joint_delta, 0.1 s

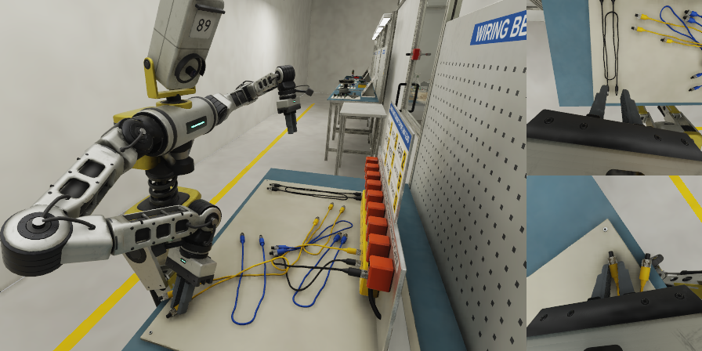R joints 32 75 -62 136 56 -105 172, 231 -350 15, -16 -39 -91, -93 37 0, 14. L joints 147 86 -121 126 -76 99 -151, 330 340 261, 19 -4 -98, -21 -98 0, 24. Torso joints 444. Base. Camera 553 -764 530, -27 88 -38, 95 30 0

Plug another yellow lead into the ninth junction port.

R499500499498496506500486 L500498500499500499500500 B500500500
